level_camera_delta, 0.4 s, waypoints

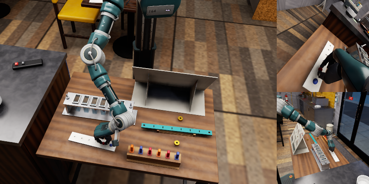R -133 1076 606, 0 100 0, -99 0 16, 4, tips 15 32 124, 16 58 125, 7 44 73, -10 40 65, -21 39 59. Base. Camera 1099, 3 75 66, 100 -4 0

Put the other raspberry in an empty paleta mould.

R497469507500500500497t501505499i501496499m500500496r500500496l501500496 B500500500
